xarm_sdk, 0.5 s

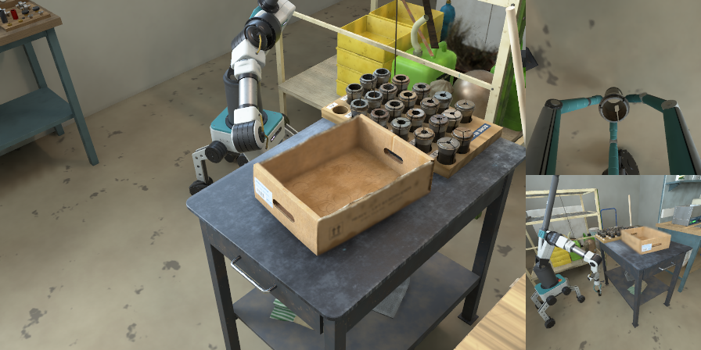R 413 -335 122, 0 0 -100, -96 -26 0, 48, tips 0 -29 198, 27 17 199, -26 15 199. Base. Camera 1142 -1823 1771, -40 67 -62, 89 45 -8
arm.set_servo_cartesian([413.4, -335.0, 121.6, -179.8, 0.0, -74.8])
arm.set_gripper_position(235)
arm.move_thumb(0.0, -29.3, 198.4)
arm.move_index(27.3, 16.6, 199.1)
arm.move_middle(-26.2, 15.5, 198.9)
base.move(0.0, 0.0, 0.0)

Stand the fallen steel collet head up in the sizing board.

arm.set_servo_cartesian([417.9, -335.1, 182.1, -179.3, -0.2, -74.8])
arm.set_gripper_position(162)
arm.move_thumb(0.0, -10.6, 193.9)
arm.move_index(2.2, 1.0, 191.1)
arm.move_middle(-1.9, 1.4, 190.9)
base.move(0.1, -0.1, 0.0)
